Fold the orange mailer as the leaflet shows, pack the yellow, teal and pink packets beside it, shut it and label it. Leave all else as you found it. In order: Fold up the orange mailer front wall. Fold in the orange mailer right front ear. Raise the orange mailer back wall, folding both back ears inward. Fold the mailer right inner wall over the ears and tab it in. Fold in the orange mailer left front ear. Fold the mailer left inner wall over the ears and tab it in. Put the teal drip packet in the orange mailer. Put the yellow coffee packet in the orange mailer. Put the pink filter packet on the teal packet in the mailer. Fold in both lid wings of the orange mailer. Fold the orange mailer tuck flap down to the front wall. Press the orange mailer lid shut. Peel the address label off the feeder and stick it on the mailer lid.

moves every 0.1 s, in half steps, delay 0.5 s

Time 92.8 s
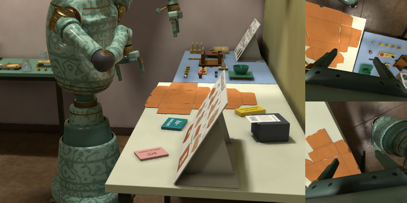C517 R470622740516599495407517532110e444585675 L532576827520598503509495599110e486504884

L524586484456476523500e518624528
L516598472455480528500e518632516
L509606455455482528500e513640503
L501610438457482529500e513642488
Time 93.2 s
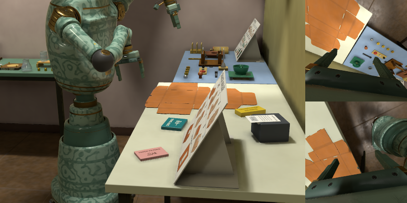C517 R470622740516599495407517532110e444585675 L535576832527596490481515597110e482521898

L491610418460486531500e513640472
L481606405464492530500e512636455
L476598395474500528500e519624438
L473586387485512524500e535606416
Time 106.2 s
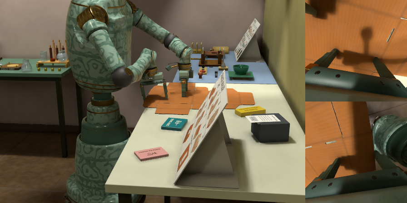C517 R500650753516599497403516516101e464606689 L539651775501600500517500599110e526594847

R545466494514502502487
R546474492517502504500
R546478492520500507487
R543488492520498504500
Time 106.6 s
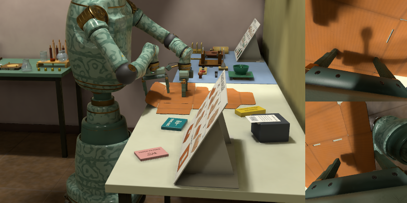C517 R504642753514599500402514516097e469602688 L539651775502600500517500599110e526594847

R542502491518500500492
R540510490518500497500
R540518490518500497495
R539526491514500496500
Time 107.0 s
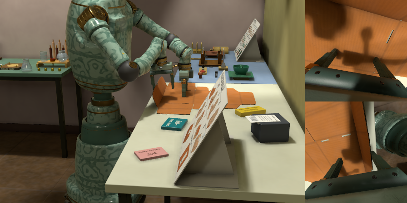C517 R511637752509599511402507517072e470599686 L539651775501600500517500599110e526594847

R535530493510500495500
R529536493505500497500
R525540495
R520544496e492520522
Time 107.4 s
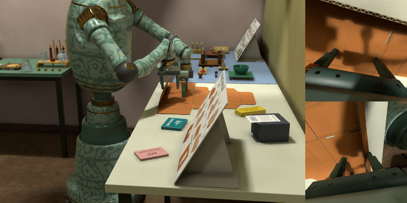C517 R520639750509596525402504517059e467602686 L539651775501600500517500599110e526594847

R517546496
R514544496
hold
hold
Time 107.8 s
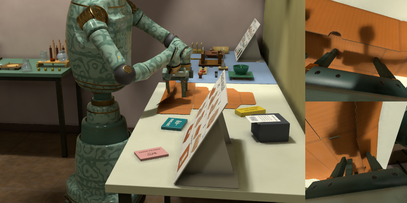C517 R525644749509595531402503517060e466604688 L539651775502600500517500599110e526594847

hold
hold
hold
hold
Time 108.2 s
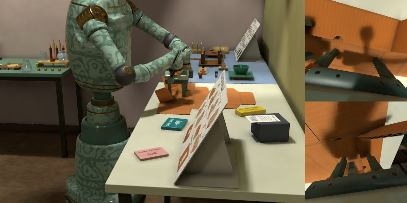C517 R527647749507595531401502517060e466605690 L539651775502600500517500599110e526594847

R492494501495500496500
R479470503494500495500 L490520505
R465458507493500496500 L493498505
R455458509491500498500 L489478507
R455468509490500502500 L469474508
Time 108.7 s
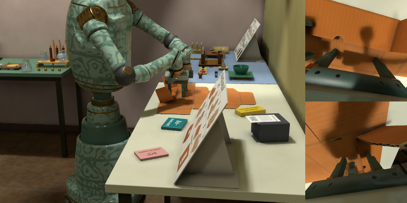C517 R527647749508595530402503517060e466605690 L539651775502600500517500599110e526594847

R459480507490500505500 L447486513
R465484507491500508500 L436496513
R468480504491500511500 L434500512502498501500
R470458492488500514500 L434500515e491514511
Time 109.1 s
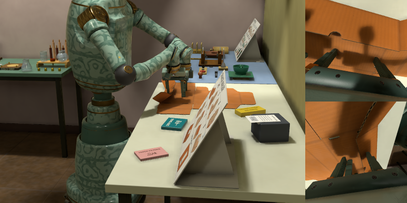C517 R521640750509596526402505517059e466602686 L538650775501600501518499598110e527593847

R466442481483500517500 L440502515
R443458480480498517500 L461522509
R421488482477498515460e516462485 L486538501500500500500
R420522479476498506460 L496534499498500496500
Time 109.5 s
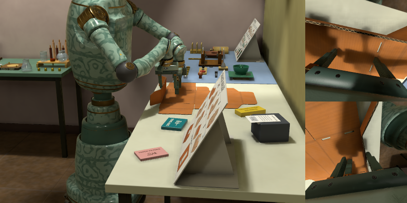C517 R513636751505598519401502517059e469598684 L527648778501600502518498598110e527593849

R435548471477498499460 L499522502499500492500
R457572464480500493486 L500522503502500486500
R474584459481500489500 L500520503503500481500
R474578454485500487500e432548487 L500522503503500481500
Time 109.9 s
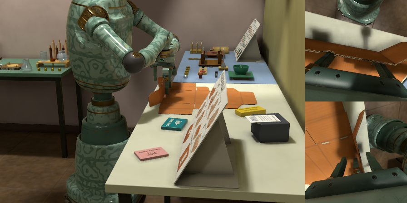C517 R503627748495600507402494517059e476587680 L517651780501600502517498598110e524597851

R472562447488500487500e422536478 L500522503502500486500
R494538442493500486500 L500522503502500491500
R526516446499500486500
R547504454505498485500
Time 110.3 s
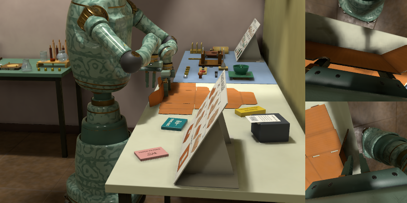C517 R490641740498599489402500517019e469592678 L517651780511599498517500599110e523598852

R556502466510498485506
R550500485515498495500
R541498504519498506524
R534496521525498511500
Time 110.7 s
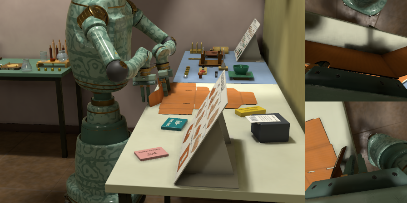C517 R488650730507598484402510517012e455596673 L517651780516599497517500599110e522599852

R531496534529498512524
R529496546529498512500
R527494555526500509500
R523496556520500504500
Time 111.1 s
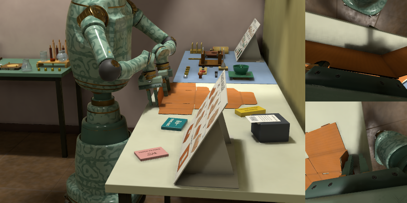C517 R498650725513599492402514517033e452594669 L517651780516599497517500599110e522599852

R516500556513500500490 L500522503504500498500
R508500552510500498500 L500524503506500505500
R499500547510500498471 L500524503508500515500
R492500538508500499500 L500522503509500521500
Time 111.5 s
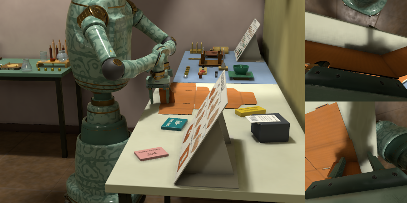C517 R505649733504599512402502517066e457595672 L517651780516599497517500599110e522599852

R487500528506500500500 L500522503509500521500
R491500516 L500520503508500512500
hold
R500500500 L500520503
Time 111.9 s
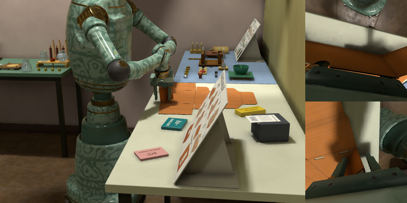C517 R508649744504597522402500518041e460598677 L517651780513599498517500599110e523598852

hold
hold
hold
R501502498
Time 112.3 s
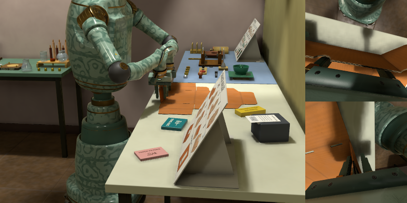C517 R506649750505597525402500518027e460599679 L517651780500600500517500599110e523597852

hold
R501502498
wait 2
R510498458494500500529
R518492423490500502500 L500520503504500498500
R514470441493500502500 L500520503502500489500
R504448480 L500520503503500479500
R500436500 L500520503501500474500
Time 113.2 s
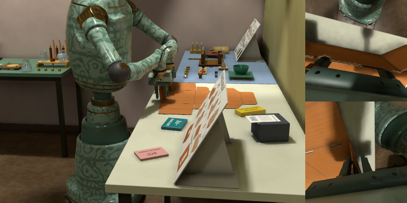C517 R506649749505597525402500518027e460599678 L517651780501600500517500599110e523597852

R499434502 L500520503501500477500
R503436500e521470491 L500506503503500490500
R508442497499504502508e524472494 L503492505506500502500
R527464484492526506500 L521476513505500510500
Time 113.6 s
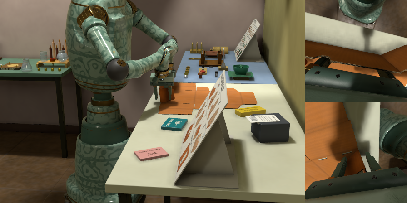C517 R508645739504598521402500518056e460593672 L517651780506600499517500599110e523598852

R546486468484550510518 L538466517504500514494
R555496463481560510500 L546464521503500515500
R557498462481562510508 L546466521500500516500
R553500466485564508500 L550472522500500513500
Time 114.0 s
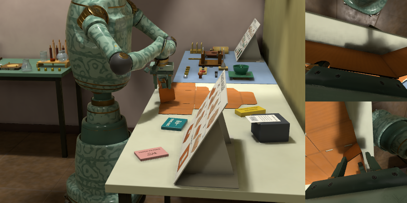C517 R509629738504598520402500519058e465586670 L517651780516599498517499599110e523598852

R552504470489566507504 L554480523499500510500
R548510478496566505500e520494517 L559488524498500506500
R547512482500566503504e514502515 L563492525497500503496
R544514485503566500500 L564496526496500502500
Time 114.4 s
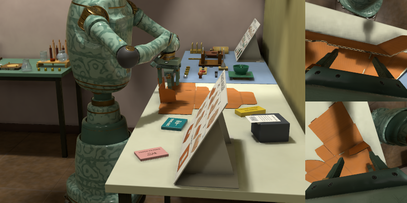C517 R518628732503600508414498552084e474578672 L524644783507600500517499599104e527591857

R546514487503566500508 L564498526
R546516487504566501500 L564498526496500499500e495500515
R547520488504564501500 L567498526496500499500
R549544489503548500500 L570506523
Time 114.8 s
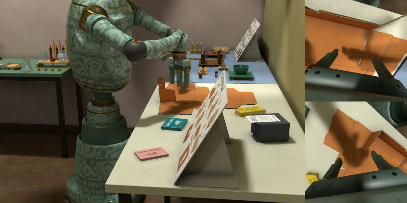C517 R530629726499600502455498589092e479576676 L538640789500600498517502599102e528587862

R548564491501530498500 L568512519
R529548493 L542510510
R510516498 L513502503
hold
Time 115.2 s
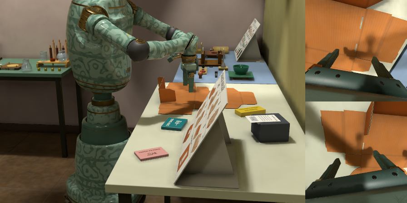C517 R541633723500600505504495600100e482576679 L553639795499600495517505598100e528587865

hold
R500500500500500500500
hold
hold
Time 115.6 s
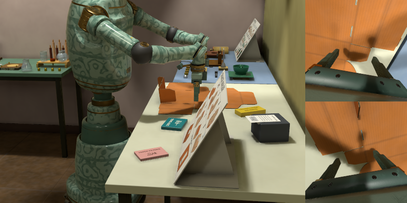C517 R548642721500600505517495598100e485580684 L562641797499600495517505598100e528586864

R497500500
R500506500 L500506500
R513534498500498500500 L504534501500498500500
R523560498500496500500 L507560504500496500500
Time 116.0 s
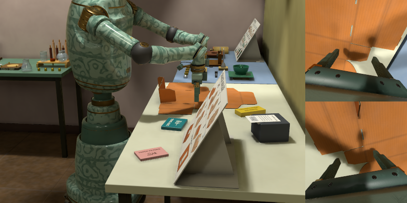C517 R548642721501600505517495598100e485580684 L562641797499600495517505598100e528586864

R516558500500496500500 L506556505500496500500
R506536500 L502534501
R500516500 L497514500
hold
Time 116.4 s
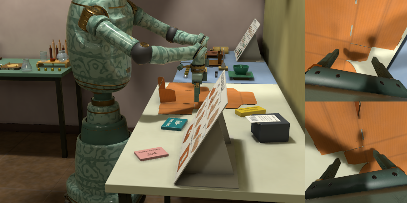C517 R549645721501600505516495599100e485581686 L563644797499600495517505598100e528588863

hold
L497510500
hold
R499508504 L497508495
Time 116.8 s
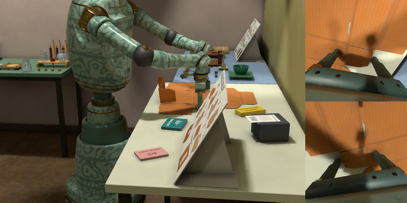C517 R551652721501600505515495599100e486585691 L564651798500600495515504599100e526591862

R499506510 L497506492
R501506514 L496504486
R503504518 L496504483
R501500517494500500500 L496500486506500500500
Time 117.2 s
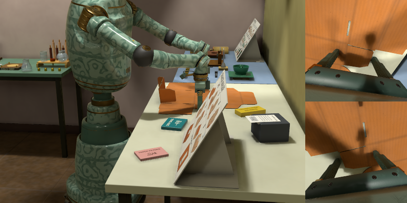C517 R551652721501600503515497599100e486585691 L564652798500600497515503599100e526591862

R499496510482500503500 L496496489517500499500
R499492510478498505500 L497492492525500498500
R500490513478498505500 L496490489527502497500
R500486516487498502500 L496486486
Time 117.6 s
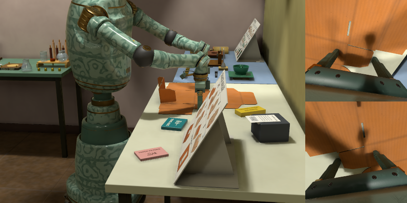C517 R551653722500600502515498599101e487585692 L563651797500600498514502599100e526591860

R501482517 L495482485500500500500
R502476510504498498500 L499476492494500500500
R499474510507500498500 L499474492493500502500
R501474511511500499500 L498476487490500502500
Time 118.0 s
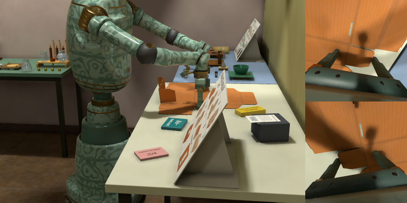C517 R551650723498599485515515598100e491582696 L563649795502599515514485598100e530588853

R503476515514500499500 L496476486486500501500
R501474517515500497500 L496474486483500501500
R500474516518500497496 L496474486485500503500
R501474514521500497500 L497476485485500505500
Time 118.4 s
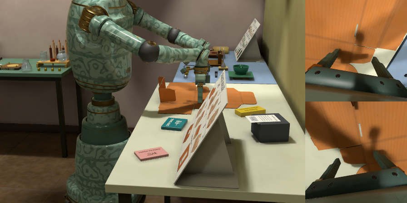C517 R552646725499599487515513598100e492580696 L563645793502599512514488598100e531586852

R503474515524500497496 L499478486488500508500
R501474517527500497500 L499480489488500508500
R501476517528500495480 L498482487488500511484
R501488517527500497500 L496494489496500520500
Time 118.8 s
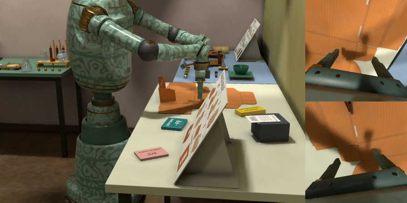C517 R552640729500600499515501599096e491579693 L562640790500600501515499599100e531585855

R503502518523500498500 L499506489505500525475
R502506513514500499500 L503516500510500525500
L507522514513502519489
L510524522514502517500
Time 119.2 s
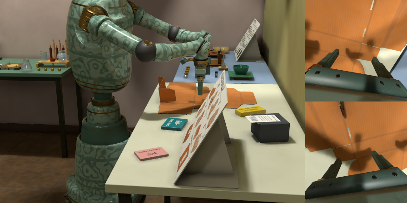C517 R553635732503598518514482597072e488580689 L562635787494599492514509599095e531584856

L512524520514502515472
L507520511509502508500
R500500503500500500484 L502514504503502503470
R502510520505500507500 L499506502
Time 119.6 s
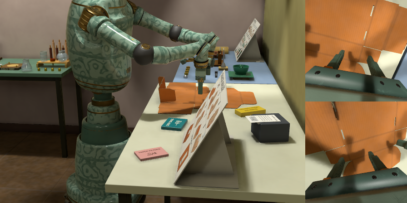C517 R553635735504596529514471595072e486582688 L563638787476597498514506599059e533582847

R504522538510500513492
R506532542515500516500
R504536538518502516500
R502542531515502513500
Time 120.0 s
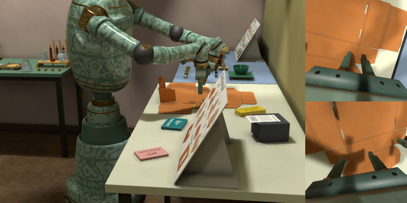C517 R553635735504596529514471595056e486582688 L565643790469595505515500599000e533582841

R503540521508502509512
R503506503494498510500
R503470484481496513510
R502464470475494513500
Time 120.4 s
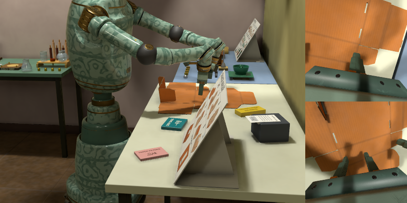C517 R555642743494592539518463591048e491584698 L565643790469595505515500599000e533582841

R498476462474494515496
R496490452474492515500
R496500446474492512480
R493512449472492511500
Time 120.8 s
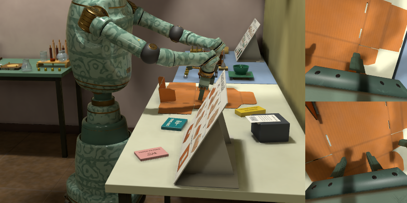C517 R556644744485592536521467592063e495582706 L565643790469595505515500599000e533582841

R491520458474492509500
R494514476483494504500
R497504492
hold
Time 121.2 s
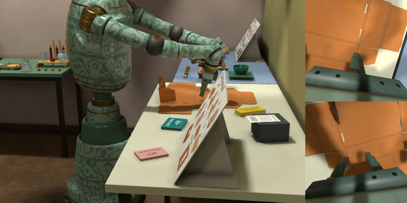C517 R555642732473595515517490598039e500575713 L565643790469595505515500599000e533582841

hold
L499500502
R499500502500500500460
hold
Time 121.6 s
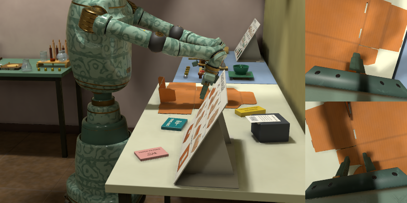C517 R554644728470595504514500599039e501574718 L565643790469595504515500599000e533582841

hold
R500498500
hold
hold
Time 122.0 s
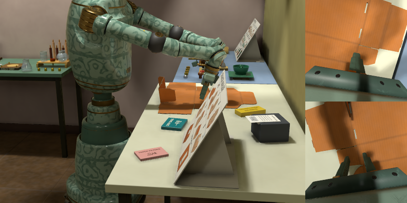C517 R554644728470595504514500599034e501574718 L565643790469595504515500599000e533582841

hold
hold
hold
R497498503 L497498500
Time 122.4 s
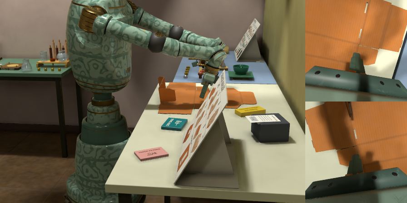C517 R554644728470595504514500599000e501574718 L564643790469595505515500599000e533582841

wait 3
R497500492501502490540 L498500511496500489540
R493502484500502479540 L496502523493498478540
R487502478499502473540 L495502527492498475540
R487506481501500472540 L497506529491500474540e480522567
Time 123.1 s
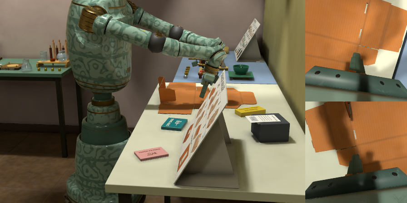C517 R554644728470595504514500599000e501574718 L564643790469595505515500599000e533583842

R487524481502500470540 L497524531489500472540e470532566
R489538482502502473524 L495538530491500474532
R492538488502502483500 L496538517496500483500
R497528497 L499528504
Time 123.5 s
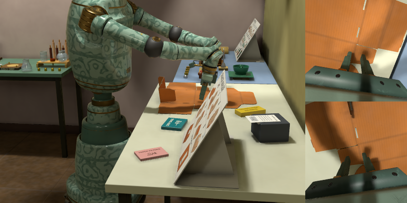C517 R553644726482598504515499599046e495579702 L564643794482598501514502599040e532585853

R502514507 L500516494
R502504513 L499504489
R501504517 L497504485
R503504515 L496504483
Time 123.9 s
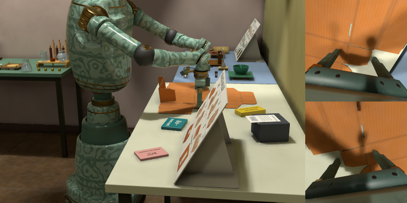C517 R550652722501600505515495599100e486585690 L563651800500600495515505599100e525591864

R502502513 L496502486
hold
hold
hold
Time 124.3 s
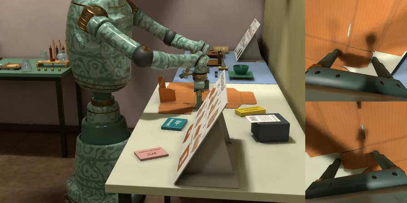C517 R551652723501600504516496599101e486586692 L563651798500600496514504599101e525591862

hold
R501502511 L498502490
R502500513
R501500514500498500500 L496500489500500500500
R502496513493498502500 L496498489506502500500
R502494513490498502500 L496496489508502499500
R501496514490498502500 L496496489511502499500
R500496513490498502500 L496496489511502499500
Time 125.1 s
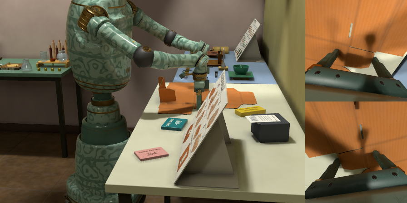C517 R551652724501600503516497599101e486586692 L563652798500600497515503599101e526592861

R501496514490498502500 L496496489511500499500
R500496516487498502500 L496496489513500500500
R500494516489498501500 L498496487511502499500
R501490517 L497490485
